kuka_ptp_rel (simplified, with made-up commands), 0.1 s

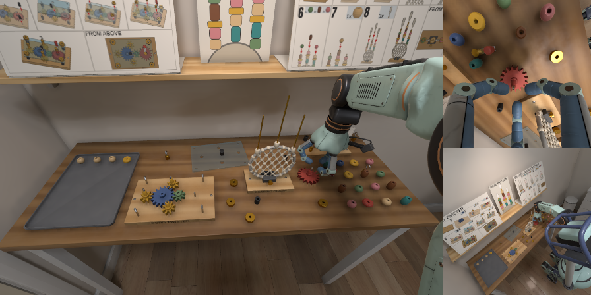R joints 15 12 88 5 66 -135, 501 -117 69, 0 1 -100, -48 88 1, 29, tips 0 -23 132, 19 11 132, -20 12 132. Torso joints 28. Base. Head -3 42. Camera 105 206 518, 74 -4 -67, -5 -100 0

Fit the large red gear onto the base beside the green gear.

PTP_REL {A1 -0.20, A2 0.25, A3 -0.42, A4 -0.24, A5 0.01, A6 0.31}
GRIP(29.7)
